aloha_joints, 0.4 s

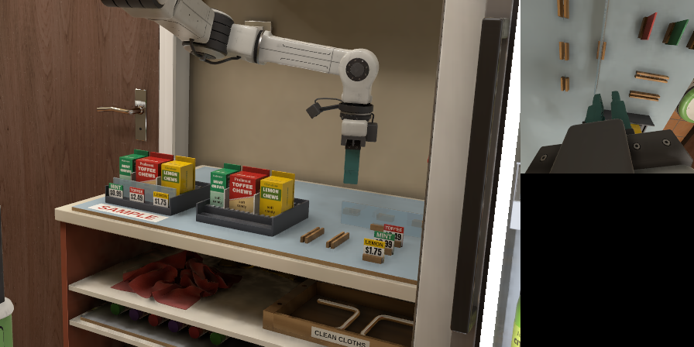R joints -20 75 98 91 -74 -83 -4, 746 -232 120, 1 1 -100, -94 -35 -1, 16. Torso joints 561. Base. Camera -579 -747 436, 85 47 -22, 49 -87 4
[-0.342, 1.306, 1.714, 1.588, -1.288, -1.446, -0.071, 0.17, 0.561, 0.000, 0.000, 0.000]

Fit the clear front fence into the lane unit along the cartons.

[-0.248, 1.298, 1.712, 1.442, -1.305, -1.399, 0.260, 0.17, 0.560, 0.000, 0.000, 0.000]
